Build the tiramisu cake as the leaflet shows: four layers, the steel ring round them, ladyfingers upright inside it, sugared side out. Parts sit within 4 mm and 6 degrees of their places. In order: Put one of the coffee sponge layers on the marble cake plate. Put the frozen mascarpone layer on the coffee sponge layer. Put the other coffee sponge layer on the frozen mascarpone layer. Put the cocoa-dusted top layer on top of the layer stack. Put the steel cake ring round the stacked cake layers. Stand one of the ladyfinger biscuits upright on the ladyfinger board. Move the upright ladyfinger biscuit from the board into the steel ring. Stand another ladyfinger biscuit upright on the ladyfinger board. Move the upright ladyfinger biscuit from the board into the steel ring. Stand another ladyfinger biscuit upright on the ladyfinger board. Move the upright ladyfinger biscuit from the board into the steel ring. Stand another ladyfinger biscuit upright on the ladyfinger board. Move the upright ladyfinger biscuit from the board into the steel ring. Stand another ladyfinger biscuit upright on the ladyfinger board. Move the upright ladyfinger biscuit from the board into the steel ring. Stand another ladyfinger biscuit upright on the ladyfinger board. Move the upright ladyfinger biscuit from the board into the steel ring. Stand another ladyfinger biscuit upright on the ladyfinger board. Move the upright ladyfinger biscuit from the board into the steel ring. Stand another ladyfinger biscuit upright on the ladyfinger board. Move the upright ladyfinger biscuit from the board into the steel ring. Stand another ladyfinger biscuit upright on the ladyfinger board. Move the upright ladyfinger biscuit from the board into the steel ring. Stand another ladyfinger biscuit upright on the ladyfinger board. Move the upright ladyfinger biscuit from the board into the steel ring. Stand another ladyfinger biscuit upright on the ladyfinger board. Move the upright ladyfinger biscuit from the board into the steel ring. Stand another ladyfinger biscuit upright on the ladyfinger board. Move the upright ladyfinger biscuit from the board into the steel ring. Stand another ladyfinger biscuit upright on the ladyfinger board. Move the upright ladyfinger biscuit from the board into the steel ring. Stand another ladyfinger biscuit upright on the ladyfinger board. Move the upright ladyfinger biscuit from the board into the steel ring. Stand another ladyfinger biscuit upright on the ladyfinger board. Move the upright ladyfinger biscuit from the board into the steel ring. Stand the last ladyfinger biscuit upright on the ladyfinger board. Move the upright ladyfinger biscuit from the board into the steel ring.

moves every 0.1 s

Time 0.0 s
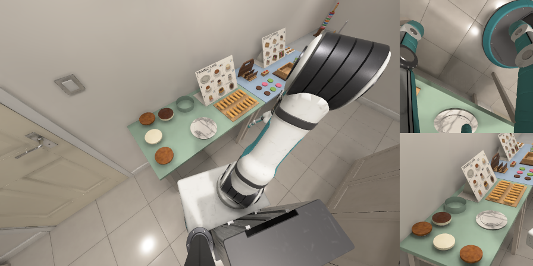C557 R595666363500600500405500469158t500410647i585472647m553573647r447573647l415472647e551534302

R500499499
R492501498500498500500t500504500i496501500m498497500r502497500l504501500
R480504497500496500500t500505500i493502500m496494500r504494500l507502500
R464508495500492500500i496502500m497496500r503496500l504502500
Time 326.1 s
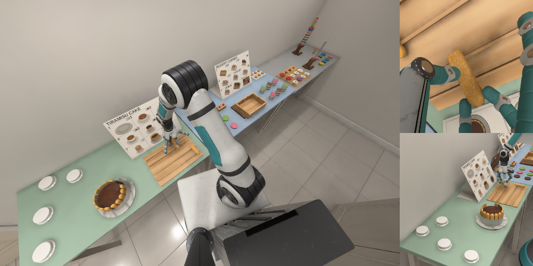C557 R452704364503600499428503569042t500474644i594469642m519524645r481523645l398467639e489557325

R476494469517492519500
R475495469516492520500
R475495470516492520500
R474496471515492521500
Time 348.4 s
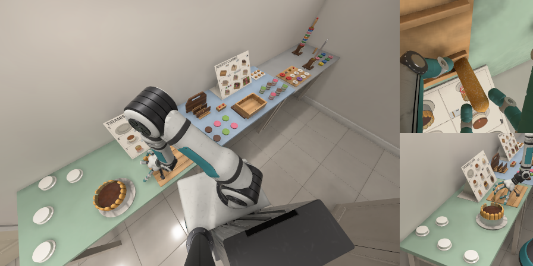C557 R417707330436571528434430528066t500459647i613464629m524533647r476533647l388463629e471561306

R494487503490501478500
R494488503490501477500
R493489503490500476500t500501500m499499500r500499500
R492491503489500476500t500505500m497496500r502496500
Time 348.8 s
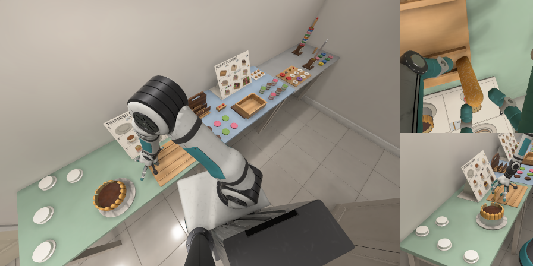C557 R415703331464592517416460537066t500459647i613464629m524533647r476533647l388463629e477553303

R491491504489501476500t500508500m495494500r505494500
R492493504490501478500t500510500m494492500r506492500
R494495503492501482500t500505500m497496500r506492500
R496497502494501488500t500505500m497496500r503496500
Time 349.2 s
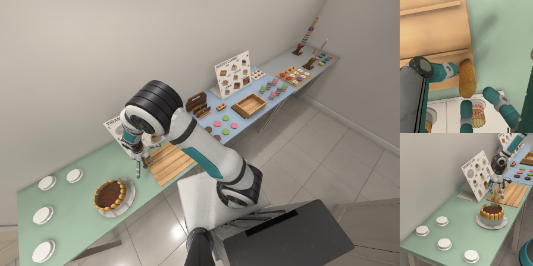C557 R412700332495600503409494541047t500469647i613464629m518526647r481526647l388463629e473558304

R499498501497500494500t500505500m497496500r503496500
Rt500505500m497496500r503496500
Rt500505500m497496500r503496500
R501499499t500505500m497496500r503496500
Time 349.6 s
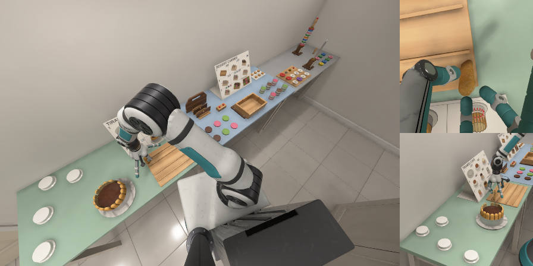C557 R412700333500600500409500541036t500475647i613464629m515521647r485521647l388463629e472560305

Rt500505500m497496500r503496500
Rt500505500m497495500r503495500
Rt500505500m497495500r503495500
Rt500505500m497495500r503495500
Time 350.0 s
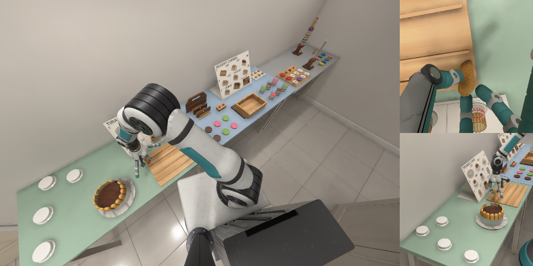C557 R411700333500600500409500541024t500481647i613464629m512516647r488516647l388463629e472560305

Rt500505500m497495500r504495500
Rt500505500m496495500r504495500
Rt500505500m496495500r504495500
Rm496495499r504495499
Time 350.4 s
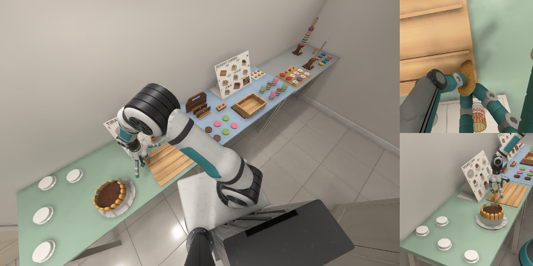C557 R411700333500600500409500541012t500486647i613464629m508512648r492511648l388463629e472560305

Rt500503498m498497498r502497498
Rt500507496i497501503m497495496r503495496l503501503
Rt500510494i494502505m496493495r504493495l506502505
R500496499500499500500t500510494i494502505r504493495
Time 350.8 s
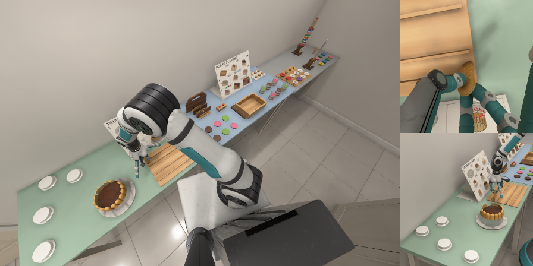C557 R412700333500600500409500541010t500487647i610464632m507510647r493510647l390464632e472560305

R498489497500496500500i494502505l506502505
R493484492500487500500t500509495i494502505l506502505
R485483483500473500500i494502505l506502504
R478484477501463500500i494502504l506502504
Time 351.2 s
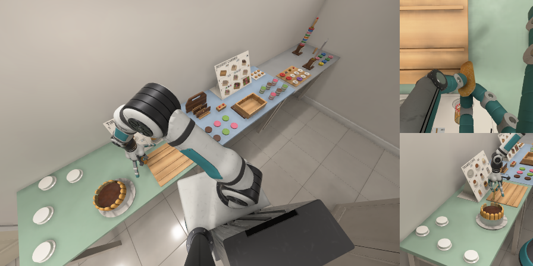C557 R407695329500600500402500521010t500487647i603467638m507510647r493510647l398466638e472558302

R474484474501458500500i494502504l506502504
R473485473500457500500i494502504m497493496l506503504
R473486473500456500500i494502504l506503504
R473486473500456500500r503493496l506502504
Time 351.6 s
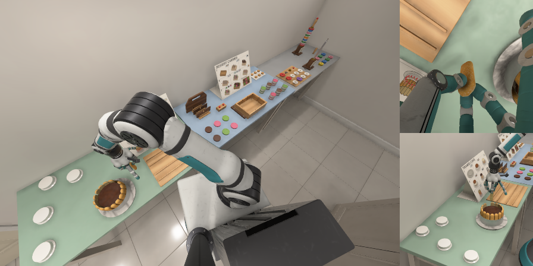C557 R396689318500600501409501458009t500487647i596469642m507510647r493510646l405469642e470558296

R473486473500456500500
R473486473500456500500
R473486473501456500500l501500500
R476488475501461500500
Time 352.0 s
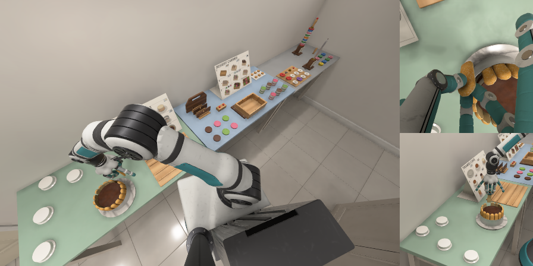C557 R383683306500600502455501411009t500487647i593470644m507510647r493510646l409470645e466561290

R482490481500471500500
R490494489500482500500i500500499l501501500
R496497495500492500500
Ri499500500m498493496l502501501
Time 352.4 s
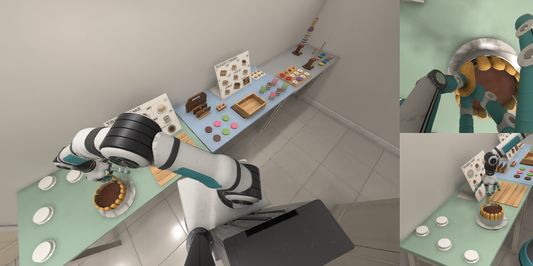C557 R378681301501600502484502401009t500487647i593470644m507510647r493510646l410471645e464564287

Ri496501502
hold
hold
R501501495501498500500
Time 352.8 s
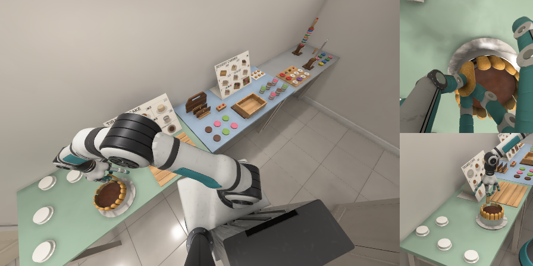C557 R377681301500600502484502401010t500487647i589471645m508510646r493510646l411471645e463564287

R501503490502496500500
R501507490502497500500
R501510494
R501513498r502493496
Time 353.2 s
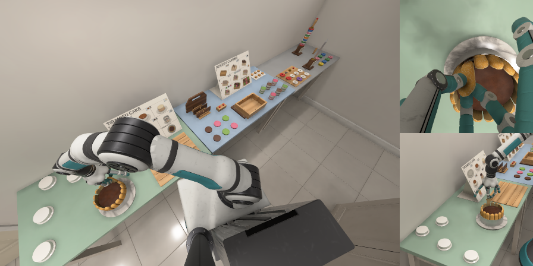C557 R377684298501600504488504401010t500487647i589471645m508510646r493510646l411471645e462565285

R501514500
R501515500502500500500
R502515499503500500500
R501516498
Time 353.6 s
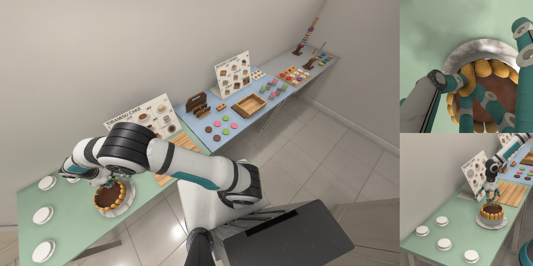C557 R377691298501600506488506401010t500487647i589471645m508510646r493510646l411471645e460568285

R501515499
R502513500
R501509500499500501500
R501506500498500501500
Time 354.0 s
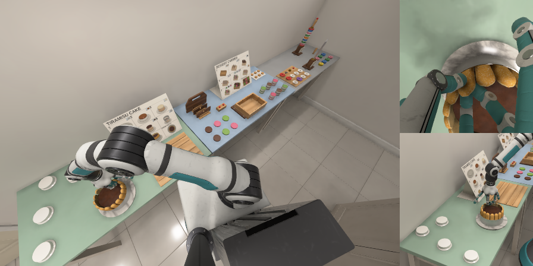C557 R377697298500600506488506401010t500487647i589471645m508510646r493510646l411471645e458572285

R502503500
hold
hold
R501499500t500510494m499493496r501493497
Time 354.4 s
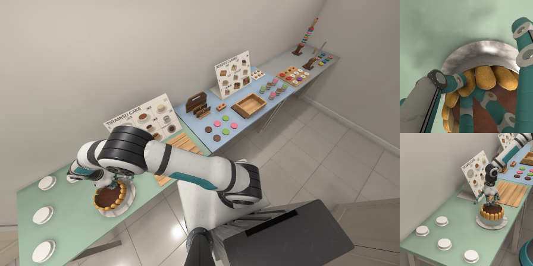C557 R377698298500600505488505401010t500487647i589471645m508510646r493510646l411471645e458572286

hold
Rt500507496m499494498r501495498
Rt500502499m499498499r500498499
Rt500499500m500500501r500500499
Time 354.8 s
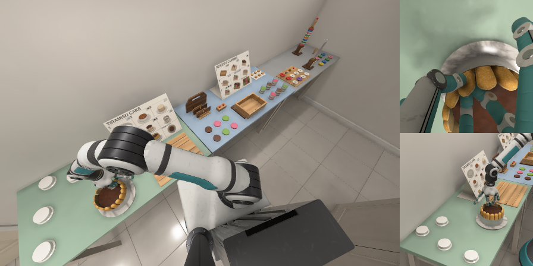C557 R377698298500600505488505401011t500486647i589471645m508511647r492510647l411471645e458572286

Rm500501500r500501500
Rt500500499m501501500r499501500
Rt500499500r499501500
Rt500497500m503502500r498502500
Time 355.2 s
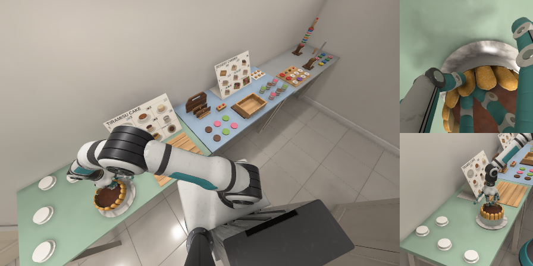C557 R377698298500600505488505401014t500484647i589471645m508512647r492512646l411471645e458572286

Rt500494500i508497496m504505500r496505500l492497496
Ri513496492l487496492
Rt500497500i517495489m502503500l487496492
Ri515495489l487496491
